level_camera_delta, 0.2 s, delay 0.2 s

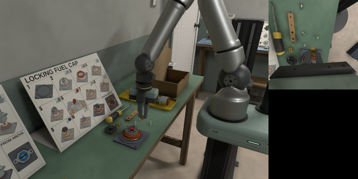R 41 457 769, 0 100 0, 93 0 -37, 13. Base. Camera 1327, 0 40 91, 100 -1 0

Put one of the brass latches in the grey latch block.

R465495459500516500487
